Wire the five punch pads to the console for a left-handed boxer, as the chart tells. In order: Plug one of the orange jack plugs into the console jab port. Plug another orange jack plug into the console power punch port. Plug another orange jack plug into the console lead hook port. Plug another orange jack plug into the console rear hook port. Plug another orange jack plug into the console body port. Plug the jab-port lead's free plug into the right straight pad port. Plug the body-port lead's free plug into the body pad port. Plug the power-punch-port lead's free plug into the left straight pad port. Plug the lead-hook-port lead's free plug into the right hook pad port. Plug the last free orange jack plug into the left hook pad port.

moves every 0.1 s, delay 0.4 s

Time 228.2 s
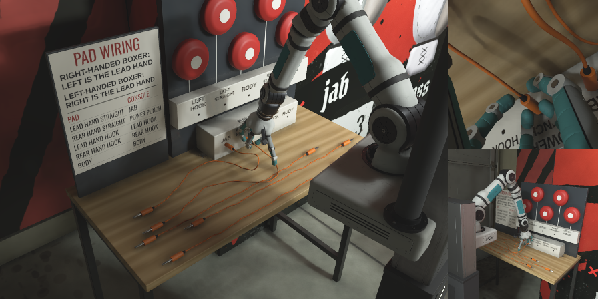C534 R531727592479594526441466573109t500381627i520494647m518530648r483530649l481494647e573579533

Rr502500498
Rm499500499
hold
hold
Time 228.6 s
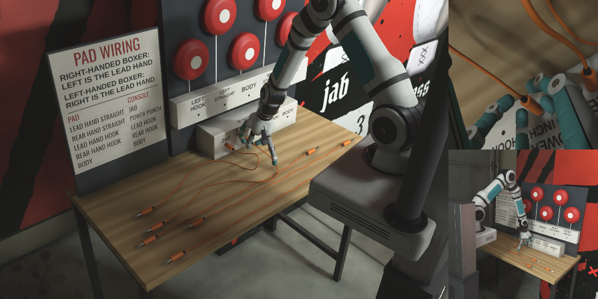C534 R531727592479594526441466573103t500381627i519494646m518524647r482524647l481494647e573579533

hold
hold
R502500500
hold
R501499500
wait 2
Ri493502500m496494501r505494501l507503500
hold
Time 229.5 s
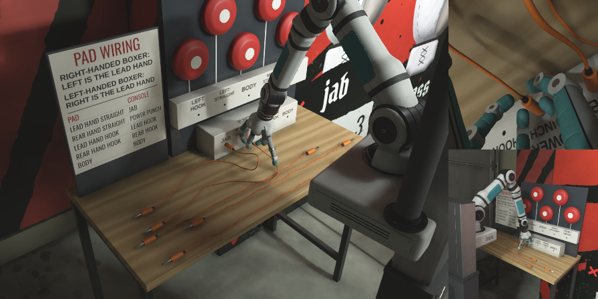C534 R531727592479594526441466573103t500381627i519494646m518524647r482524647l481494647e573579533

Ri493502500m496494501r505494501l507502500
Ri493503499m495494500r505494500l508502499
Ri492503499m495494500r505494500l508502498
Rm495495500r505494500
Ri493502498m494495500r506495500l506502498
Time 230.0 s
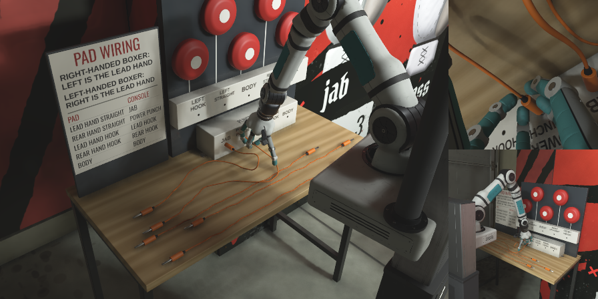C534 R531727592479594526441466573096t500381627i513496647m515519648r486519649l487496647e573579533

Ri490503496m493495500r508493498l509504496
Ri487504493m491495498l512505494
Ri485505490l514506491
hold
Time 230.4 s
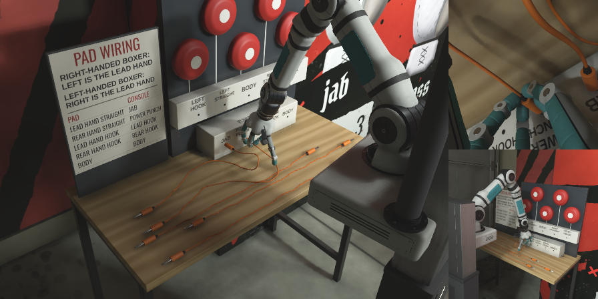C534 R531727592478594526441466573093t500381627i510497648m514517650r486517651l490497647e573579533

hold
R499500503i495502496l506501496
R496499507i494502496l507501495
R494499510i493503495r508496497l509502494
R492499512i490507493m492500498r508499498l512507492
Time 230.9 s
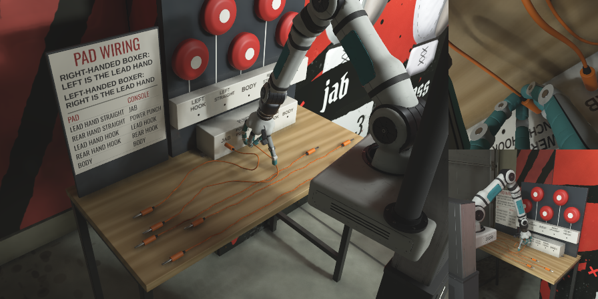C534 R531727592478594527441466573092t500381627i509497647m513516651r486516652l491497648e573579533

R491498514i488512491m492503499r507502499l513511491
R490498515i489516491m492501499r508500499l511516491
R490498515
R492499513
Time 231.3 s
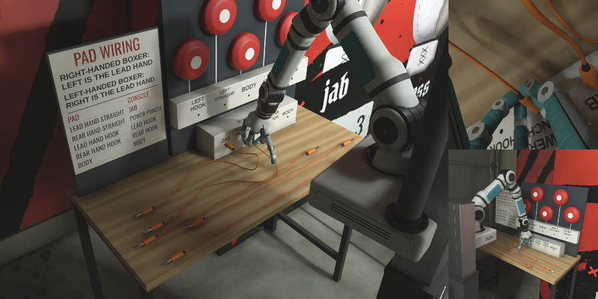C534 R530727593479594525440467573086t500381627i509492647m513511650r486511650l491491647e572580534

R495500509
R501501501i489513491m491499498r509498498l512513491
R503499498i489511492m490497497r509496497l512510492
R504500496i488509492m490495496r509494496l512508492
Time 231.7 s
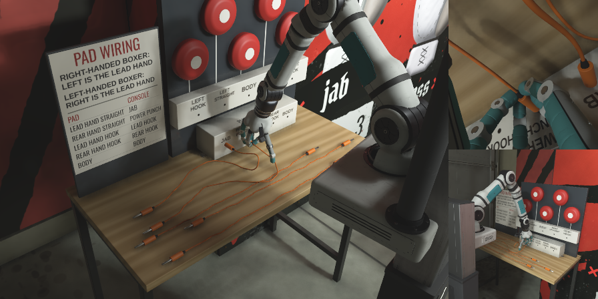C534 R529726595479594525440467573087t500381627i509494647m513512650r486512651l490494647e572581535

R503499498r509494496l512505493
Ri489505493r509495496l511504493
R502498499
hold
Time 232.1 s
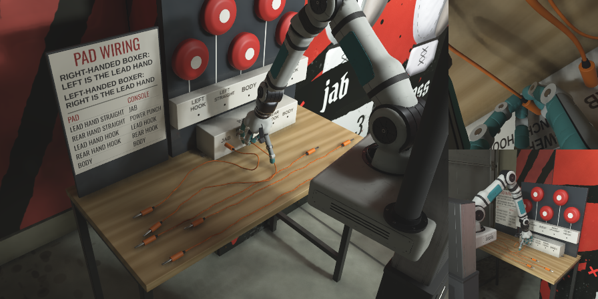C534 R529727594479594526441466573090t500381627i509501646m513515652r487514652l491501646e572581534

Ri506498500m504505500r497505500l494498500
Ri506494501m504507500r496507500l494495501
Ri506493501m503507500r497507500l494493501
Ri506494501m502508500r497507500l494494501
Ri507497500m502505499r497505499l493497500
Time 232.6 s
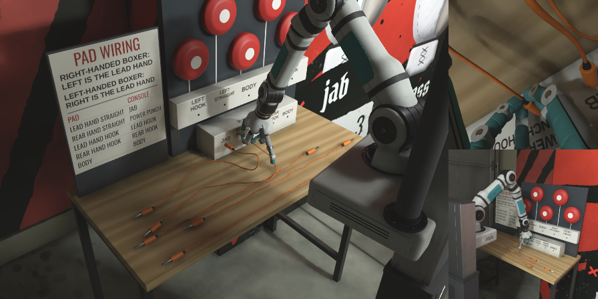C534 R530727594479594526441466573091t500381627i510502646m514516652r486515652l490502646e572580534

R501500500i505499500m503504499r496506499l495499500
Ri503499500m503503498r497505499l497499500
Rm502502498r499503498
Rm500500498r500501498
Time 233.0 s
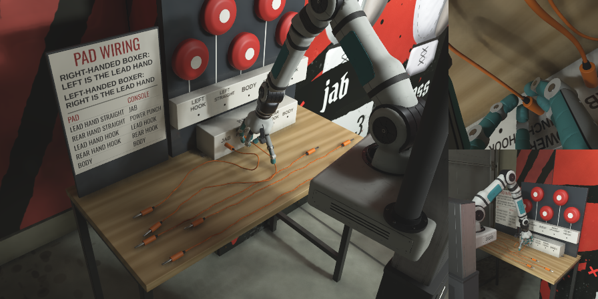C534 R530727594479594526441466573101t500381627i516495646m517523651r483522652l484495646e572580534

Rm499498497r501499497
Rr501498497
hold
Rr501499499
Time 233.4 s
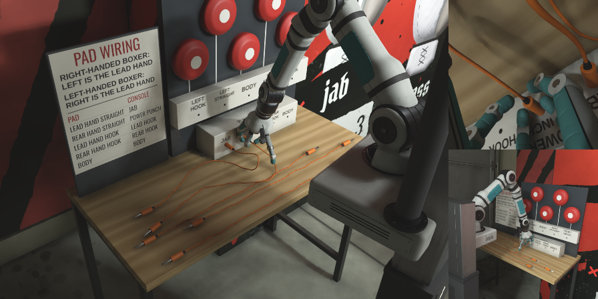C534 R530727594479594526441466573105t500381627i520494646m518524647r481526648l480494646e572580534

R501497499
R504489497
R509480494500502500500
R519480495499510501500
R529485497497519502500
R534490499496525503500
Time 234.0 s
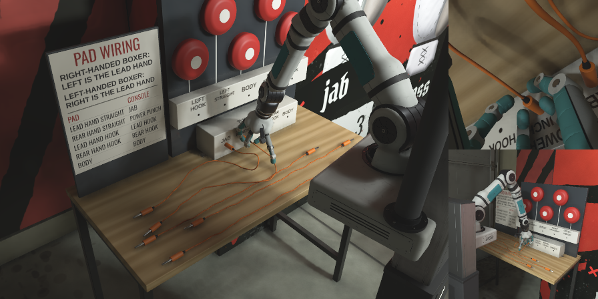C534 R530725593479594526441466573104t500381627i520494646m518524646r482525647l480494646e573579533

R535494501497527503500
R536497502497528502500
R537498501497528503500
R537498501497529503500
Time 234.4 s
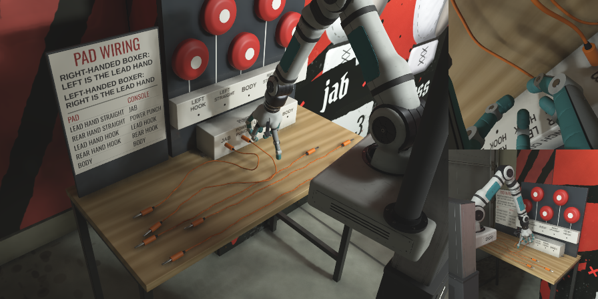C534 R541718592483595528462468587104t500381627i520494646m518524646r482525647l480494646e579572529

R537499501497529503500
R537501502498529503500
R537502502499529504500
R536502501499529504500
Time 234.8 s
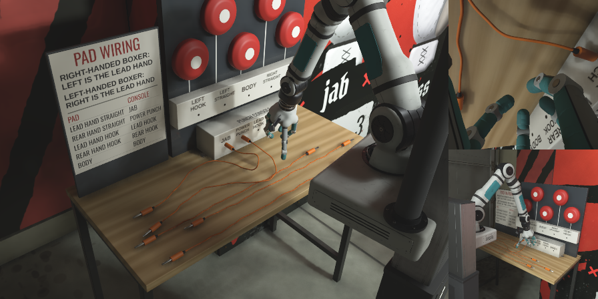C534 R557718593491595529503471596104t500381627i520494646m518524646r482525647l480494646e585569529

R536503501499528504500
R534503502499527503500
R531503501499525503500
R524502501499519503500
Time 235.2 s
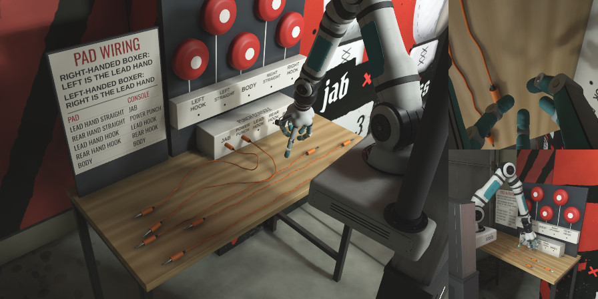C534 R573719593498596529545475586104t500381627i520494646m518524646r482525647l480494646e591569530

R516501500500512502500
R509500500500506500500
hold
hold
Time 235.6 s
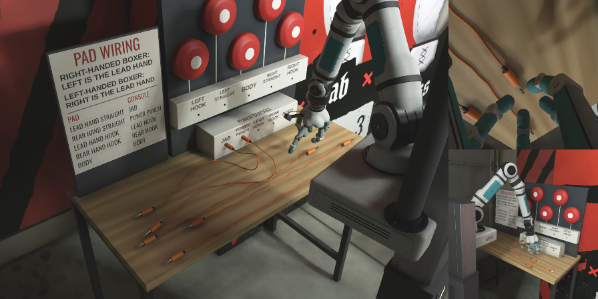C534 R587721594503596527575480563104t500381627i520494646m518524646r482525647l480494646e596569533

hold
R496505497496500500500
R491511494492500501500
R487517492489500501500
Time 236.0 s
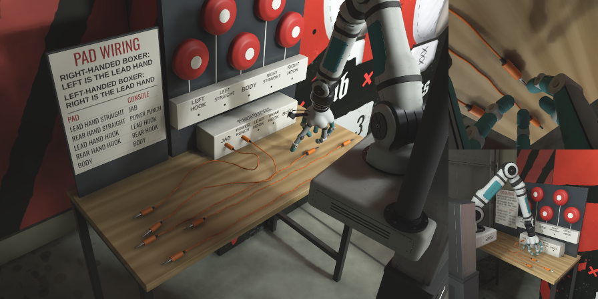C534 R588721594504596527577480561104t500381627i520494646m518524646r482525647l480494646e597570533

R483524489485499501500
R483527489486499502500
R490523494492500501500
R498515497497500501500
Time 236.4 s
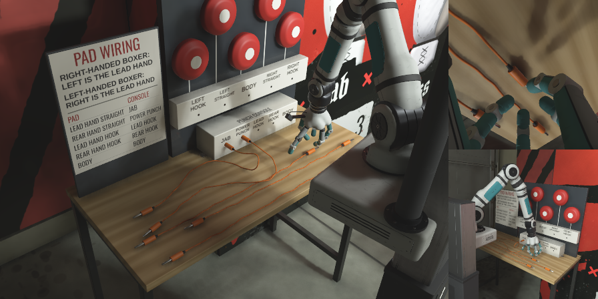C534 R585726592504599516577487563104t500381627i520494646m518524646r482525647l480494646e594573537

R501506499
hold
R500499499
hold
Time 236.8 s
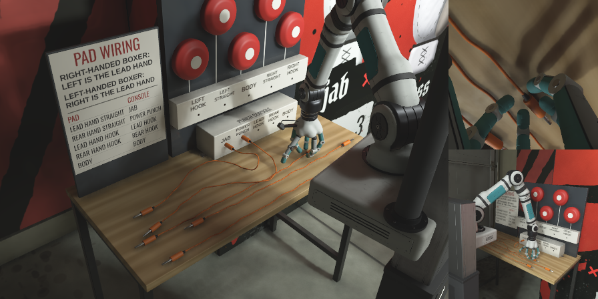C534 R580736589503600502576496564104t500381627i520494646m518524646r482525647l480494646e591582544

hold
Ri493502500m495494501r505493500l507502500
Rr504494501
Ri493502500m495494501r504494501l507502500
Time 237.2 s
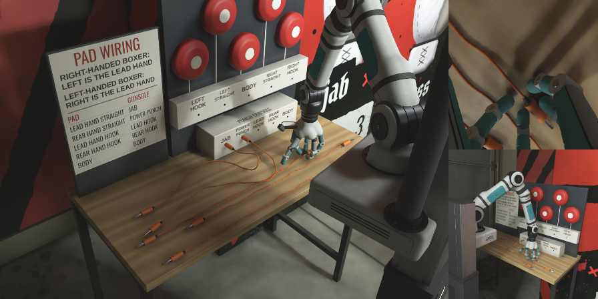C534 R580736589502600502576497564104t500381627i520494646m518524646r482525647l480494646e591582544

Rm495494499r504494500
Rm493492498r506493499
Rm492491497r507493498
Rm491492496r510493496l501500500
Rm489492494r513493494
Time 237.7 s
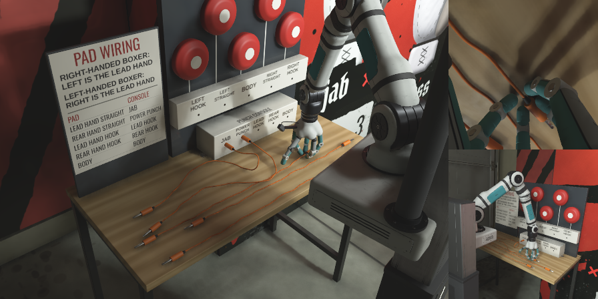C534 R580736589502600502576497564095t500381627i513496647m514519648r485519648l487496647e591582544

Rm487495493r515495493
Rm485500494r516498493
hold
hold
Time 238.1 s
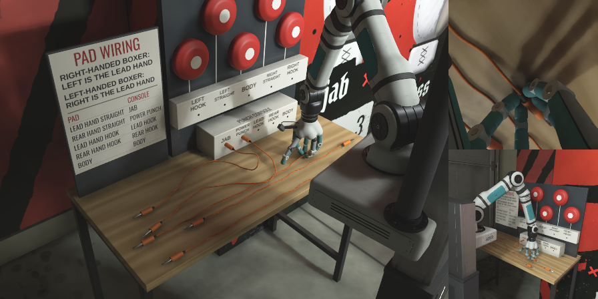C534 R580736589502600502576497564088t500381627i512496646m513512647r487513648l488496647e591582544

hold
hold
R501498500
R501496500
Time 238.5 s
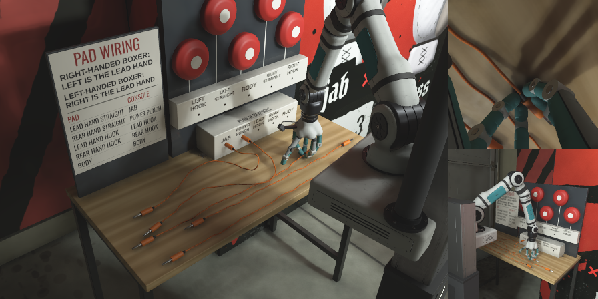C534 R580736589502600502576497564087t500381627i512496646m513512646r488512646l488496647e591582544

R500491499
R500485498
R500479499
R500478499
